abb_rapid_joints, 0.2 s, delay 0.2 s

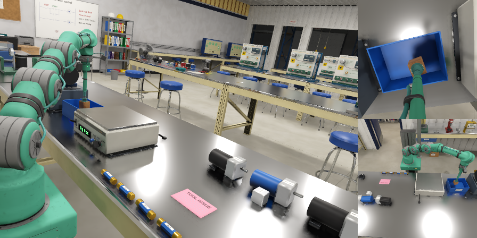R joints -52 60 -4 32 -35 110 17, 516 595 99, 2 2 -100, 0 -100 -2, 0. Torso joints 528. Camera -67 -669 459, 69 67 -28, 72 -68 13
MoveAbsJ [-52.4,60.5,-3.8,31.5,-35.4,109.8,17.1], vmax, fine, tool0;
g_MoveTo 0.0;
Set_torso [528.2];

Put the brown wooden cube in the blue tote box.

MoveAbsJ [-52.5,59.7,0.0,34.7,-32.1,102.8,20.5], vmax, fine, tool0;
